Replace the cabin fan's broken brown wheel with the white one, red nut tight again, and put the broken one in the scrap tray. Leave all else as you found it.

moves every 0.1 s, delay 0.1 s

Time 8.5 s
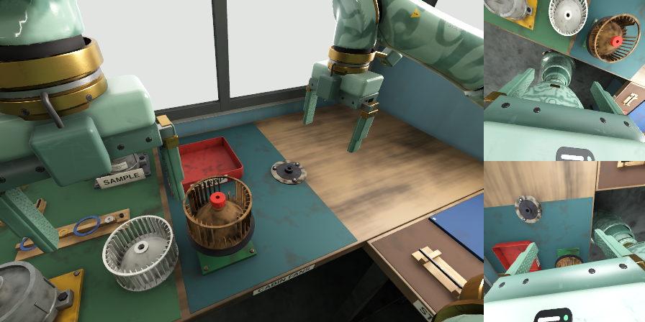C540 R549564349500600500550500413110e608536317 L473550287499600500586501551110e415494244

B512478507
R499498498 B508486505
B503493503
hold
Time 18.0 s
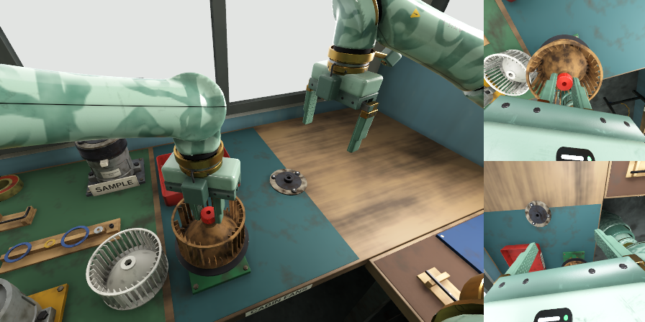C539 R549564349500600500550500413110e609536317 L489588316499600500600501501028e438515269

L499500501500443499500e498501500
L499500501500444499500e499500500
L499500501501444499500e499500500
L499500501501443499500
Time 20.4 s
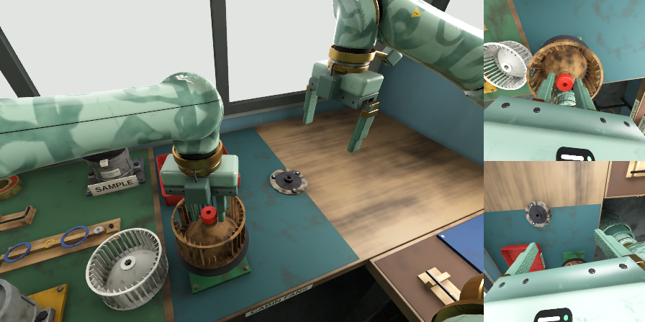C540 R549564349500600500550500413110e609536317 L489588316500600501597500475037e432530271

L500500499500557500500
L500500499500557501500
L500500499501558501500
L501500499501558500500
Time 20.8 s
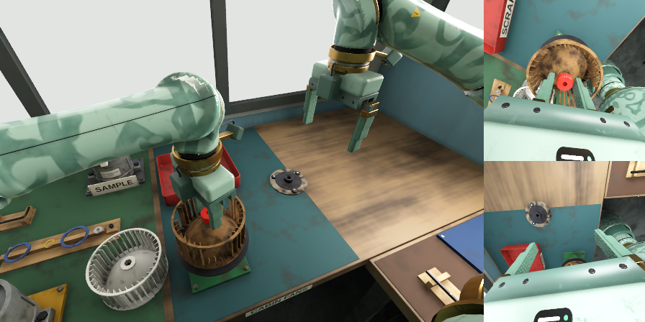C540 R549564349500600500550500413110e609536317 L489588316500600500538500407037e432539272

L500500499500558500500e503524501
L500499500500558501500
L501499500501558501500
L501500499501558501500
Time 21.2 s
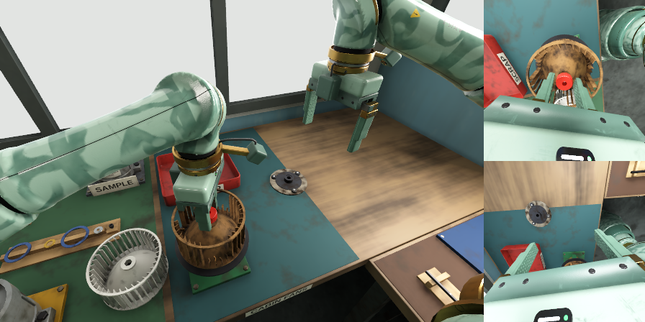C540 R549564349500600500550500413110e609536317 L489588316500600500466500406037e434548273

L500500499500558500500
L500500499500558500500
L500500499501558500500e502507500
L500500499501558500500e499500500
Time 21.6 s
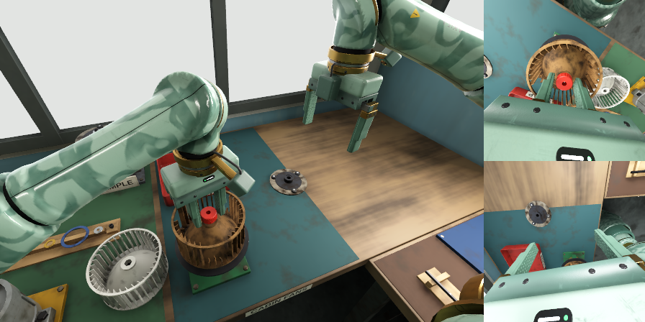C540 R549564349500600500550500413110e609536317 L490588316500600500407500463037e436554273

L499499500501558501500e499498500
L500499500501558501500e500499500
L500499500500558500500e499498500
L500500499500558500500e499500500
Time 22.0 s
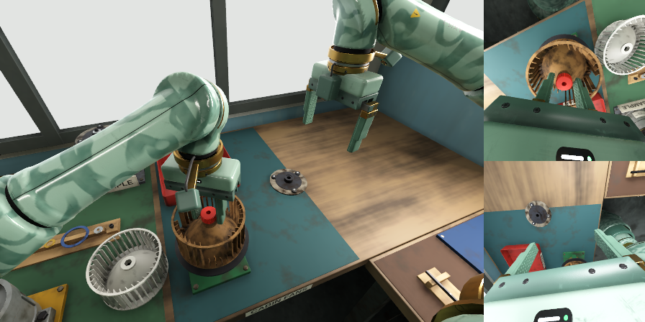C540 R549564349500600500550500413110e609536317 L489588316500600501410499544037e435553273

L500500499500558500500e501503500
L500500499501558500500
L500499499500554500500
L500500500500535500500
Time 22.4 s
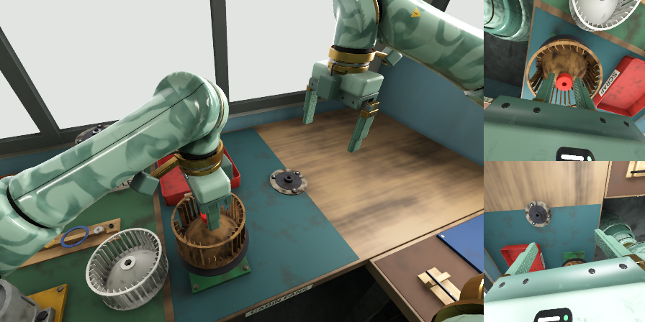C539 R549564349500600500550500413110e609536317 L489588316500600500481500598037e437557272

hold
hold
L500499499500500500463
hold
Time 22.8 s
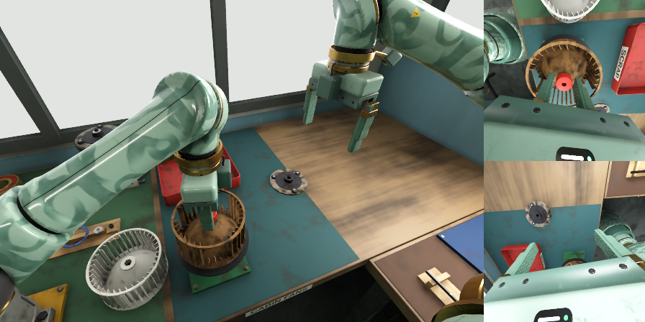C540 R549564349500600500550500413110e609536317 L489588316500600500492500600037e437558272

hold
hold
L500499499500496500500
L500499499500476500500
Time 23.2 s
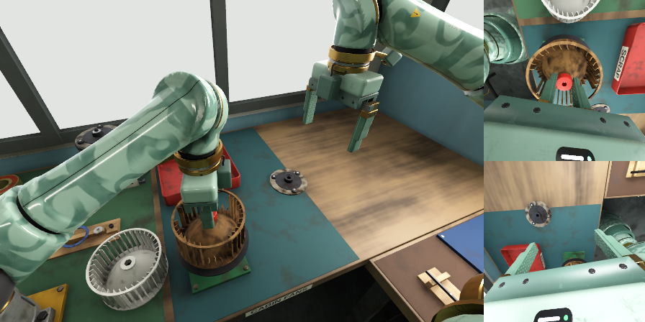C540 R549564349500600500550500413110e609536317 L489588316500600500492500600028e437557272

L500499499500455500500
L500499499500444500500
L500499499500442500500
L500499499500442500500e494481500
